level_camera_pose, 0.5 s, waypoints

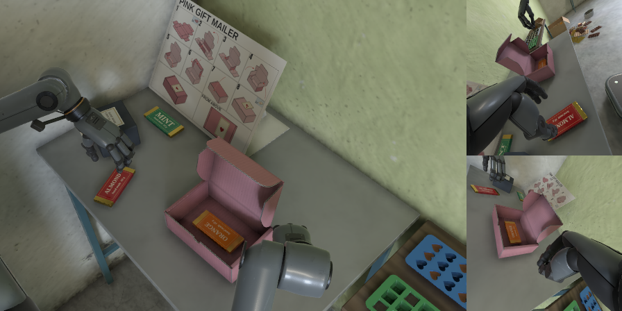R 91 858 472, 0 100 6, 2 -6 100, 0, tips 15 42 123, 24 52 125, 6 54 124, -13 51 121. L -309 921 784, 0 100 0, -93 0 37, 58, tips 17 -9 124, 27 -84 125, 6 -84 124, -16 -84 122. Base. Camera 1024, 0 75 66, 100 0 0
R523714368500600506502494600000t500500500i500500500m500500500r500500500 L423730446500600500407500537058t500500500i500500500m500500500r500500500 B500500500

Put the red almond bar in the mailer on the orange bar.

Rt502502499i500499500r500501501 L423751444500600500407500537066t500504500i500496500m500495500r500496499
